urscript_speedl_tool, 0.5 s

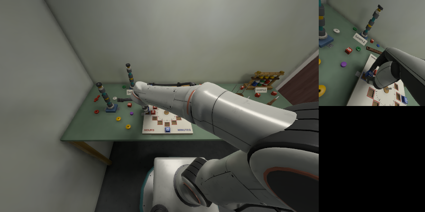R -84 556 448, 1 100 0, 1 0 100, 8, tips 21 46 177, 22 88 178, 10 64 90, -15 61 80, -31 59 72. Base. Head 0 50. Camera 1410, 0 77 64, 100 0 0

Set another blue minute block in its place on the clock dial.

speedl(in_tool([0.004, 0.000, 0.025, 0.00, 0.00, -0.02]), a=5)
rq_move(255)
set_thumb([0.000, 0.000, 0.000])
set_index([0.000, 0.000, 0.000])
set_middle([0.000, 0.000, 0.000])
set_ring([0.000, 0.000, 0.000])
set_little([0.000, 0.000, 0.000])
set_base([0.000, 0.000, 0.000])
set_head([0.00, 0.00])
